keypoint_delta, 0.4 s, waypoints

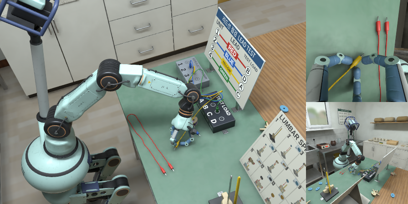R -24 1314 906, -30 85 -43, -96 -26 15, 25, tips 0 -20 132, 18 10 132, -18 10 132. Base. Camera 1322, -7 74 66, 100 10 0

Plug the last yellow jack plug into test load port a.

R499503499497500500505502498t500503500i498499500m502499500 B500500500
